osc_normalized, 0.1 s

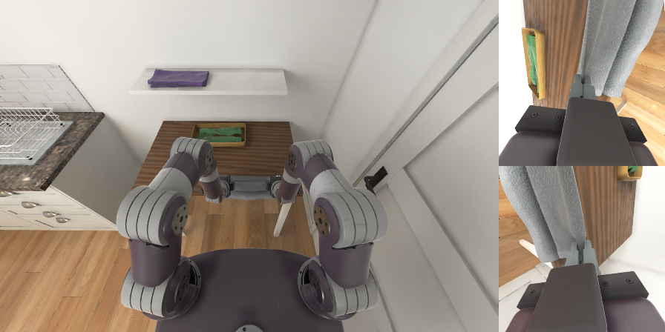R 515 -109 83, 72 13 -68, 69 0 73, 11. L 514 101 82, 71 -14 -70, -70 1 -71, 5. Base. Head 0 52. Camera 18 0 845, 61 0 -79, 0 -100 0

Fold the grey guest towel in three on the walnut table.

[0.009, 0.000, -0.008, 0.000, -0.013, 0.000, 0.84, 0.004, 0.000, -0.009, 0.000, -0.016, -0.001, 0.92, 0.000, 0.000, 0.000, 0.000, 0.000]
